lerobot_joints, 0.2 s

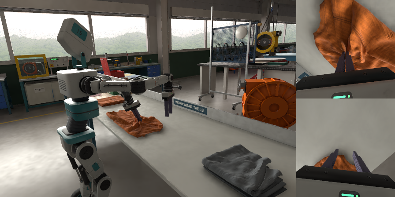R joints 92 63 -92 78 -89 90 -99, 503 -452 962, 0 0 -100, -91 -41 0, 60. L joints 80 -9 -102 81 59 -68 -44, 440 -175 853, 34 -20 -92, -53 76 -36, 4. Torso joints 388. Base. Camera -401 -1369 1417, 60 76 -25, 78 -63 -5
{"right_j1.pos": 92.1, "right_j2.pos": 63.2, "right_j3.pos": -91.7, "right_j4.pos": 77.9, "right_j5.pos": -89.1, "right_j6.pos": 90.4, "right_j7.pos": -99.4, "right_grip.pos": 47, "left_j1.pos": 79.7, "left_j2.pos": -9.4, "left_j3.pos": -102.2, "left_j4.pos": 81.4, "left_j5.pos": 59.3, "left_j6.pos": -68.5, "left_j7.pos": -44.1, "left_grip.pos": 3, "t1.pos": 388.3, "forward.pos": 0.0, "left.pos": 0.0, "turn_left.pos": 0.0}

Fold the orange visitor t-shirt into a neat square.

{"right_j1.pos": 92.1, "right_j2.pos": 63.2, "right_j3.pos": -91.7, "right_j4.pos": 77.9, "right_j5.pos": -89.1, "right_j6.pos": 90.4, "right_j7.pos": -99.3, "right_grip.pos": 47, "left_j1.pos": 79.2, "left_j2.pos": -9.4, "left_j3.pos": -102.8, "left_j4.pos": 80.8, "left_j5.pos": 58.3, "left_j6.pos": -67.5, "left_j7.pos": -44.3, "left_grip.pos": 5, "t1.pos": 388.4, "forward.pos": 0.0, "left.pos": 0.0, "turn_left.pos": 0.0}
